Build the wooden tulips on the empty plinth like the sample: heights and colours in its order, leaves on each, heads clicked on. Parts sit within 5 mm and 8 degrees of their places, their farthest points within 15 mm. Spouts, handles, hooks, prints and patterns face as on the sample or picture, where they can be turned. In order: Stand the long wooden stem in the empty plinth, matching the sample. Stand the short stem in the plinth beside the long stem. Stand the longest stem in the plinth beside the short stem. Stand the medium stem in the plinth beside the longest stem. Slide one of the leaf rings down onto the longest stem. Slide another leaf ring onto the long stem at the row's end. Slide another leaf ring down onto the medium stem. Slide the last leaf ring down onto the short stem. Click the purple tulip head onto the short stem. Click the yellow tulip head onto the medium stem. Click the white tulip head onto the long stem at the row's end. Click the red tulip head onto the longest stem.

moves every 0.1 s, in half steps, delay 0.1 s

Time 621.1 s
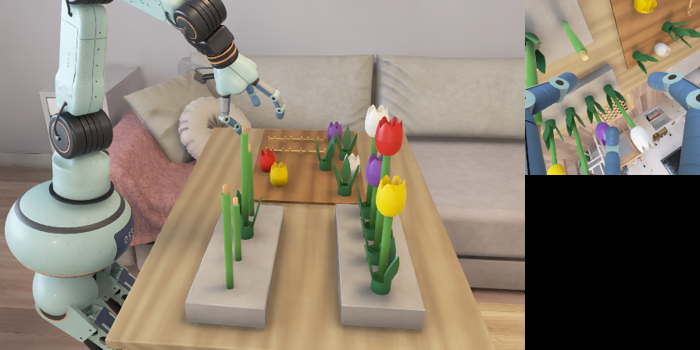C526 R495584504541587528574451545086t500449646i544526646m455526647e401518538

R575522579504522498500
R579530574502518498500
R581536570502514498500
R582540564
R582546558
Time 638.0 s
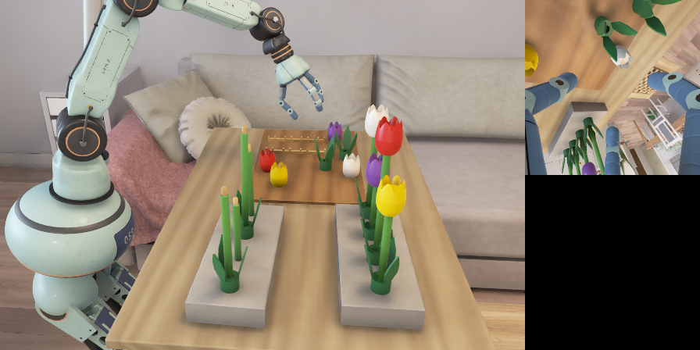C526 R531607579549586487586450489086t500449646i544526646m455526646e422526554

R538572537508506497500
R527560520504502498500
R516542507
R504524500
R500508500
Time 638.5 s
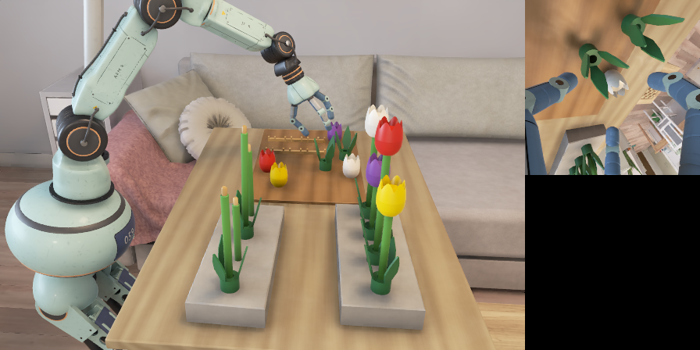C526 R538623586550586490584449483086t500449646i544526646m455526646e434535560

hold
hold
R504518498
R508540497
R514566497
R516580497500500498500
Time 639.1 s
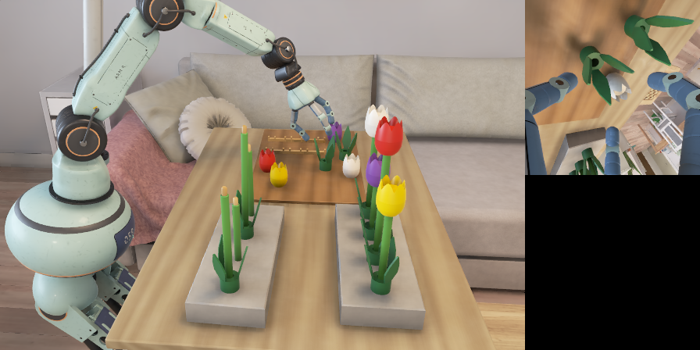C526 R539627586550586490584449483086t500449646i544526646m455526646e436536560

R514576497
R510560497
R508540497
R506526498t500505500i495497500m505497500
R502512500
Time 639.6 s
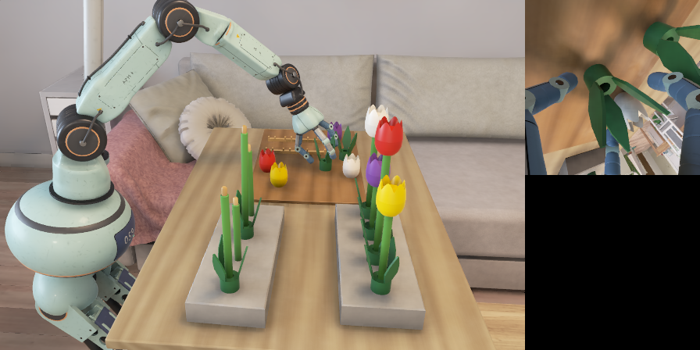C526 R543644585551585490584448483086t500449646i544526646m455526646e444543563

Rt500505500
Rt500505500i496498500m504497500
Rt500505500i496498500m504498500
Ri496498500m504498500
Rt500504500i496498500m504498500
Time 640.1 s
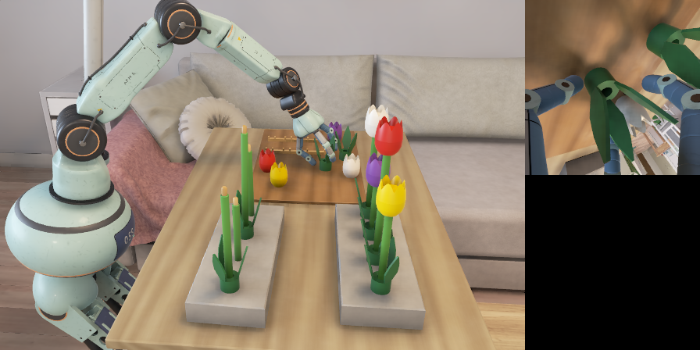C526 R543646585551585490584448483072t500457646i538522646m461522646e444544563

Rt500504500i496498500m504498500
Rt500504500i496497500m504498500
Rt500504500i496497500m504498500
Rt500504500i496497500m504498500
Rt500504500i496498500m504498500
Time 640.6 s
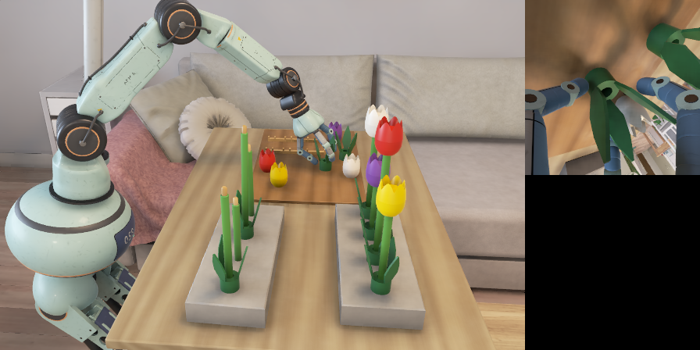C526 R543646585551585490584448483060t500462646i533519646m467519646e444544563

Rt500504500i496498500m504498500
Rt500504500i496498500m504497500
Rt500504500i496498500m504497500
Rt500504500i496498500m504498500
Rt500499500i500500501m504498500
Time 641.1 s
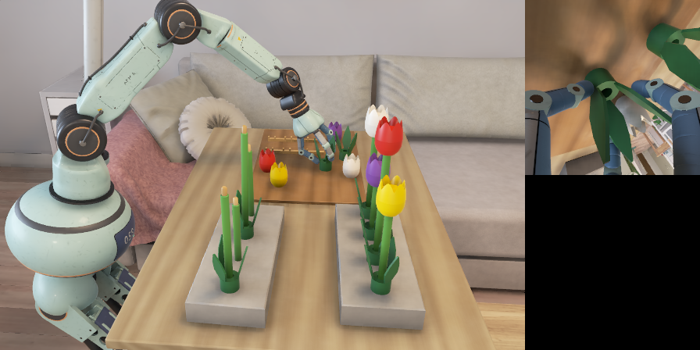C526 R543646585551585490584448483048t500468646i528516647m472516646e444544563

Rt500504499i495497498m505497498
Rt500509497i488493495m511494496
Rt500513495i483490492m515491493
R500498500t500511496i487492494
R500490500t500511496i487493495m513493495
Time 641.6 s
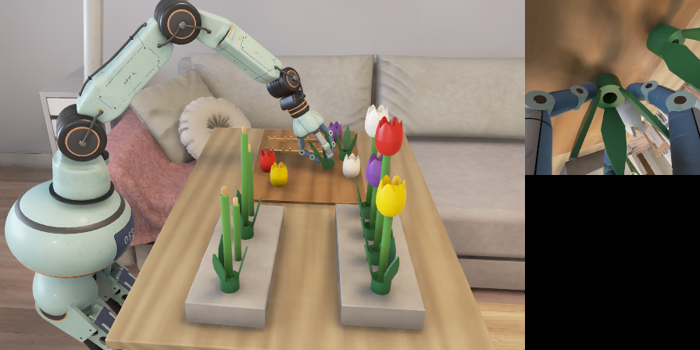C526 R543646585551585490584448483036t500473645i522513645m478513645e444544563

R500474500t500511497
R500434498
R498398496m512492495
R495400492
R493426491
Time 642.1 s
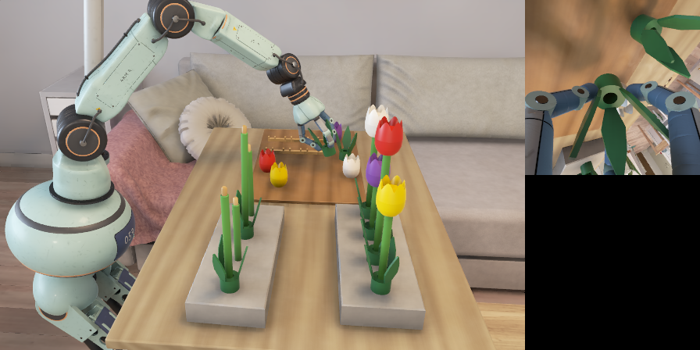C526 R543633585551585490584448483035t500474646i522513645m478513645e439539561

R496460494
hold
hold
hold
R496482494502502500500
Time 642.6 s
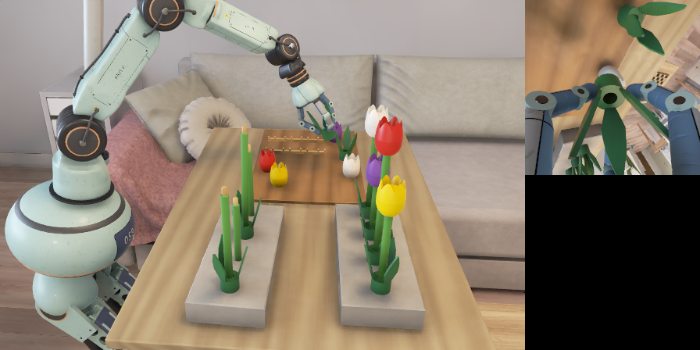C526 R542623583551585490584448483035t500473646i522513645m478513645e435536559

R489462483502504502500
R475448462504508504500
R462444441508514507500t500511496i488492496
R453446427509522509500
R449452422511528511500
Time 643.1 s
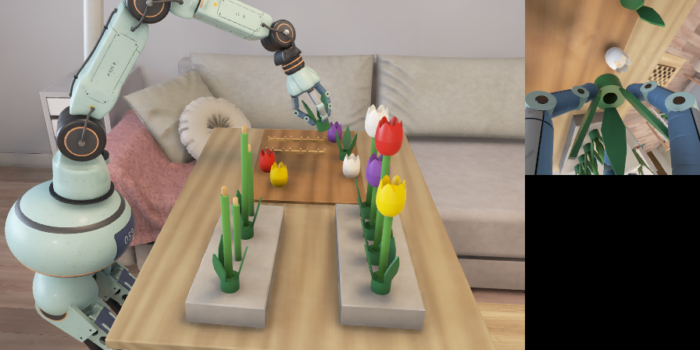C526 R535611573547588490584452474035t500473646i522513645m478513645e429530555

R449456420511532513500
R447460418509532513500
R446460416509532513500
R446460414509532513500
R448462416507532513500
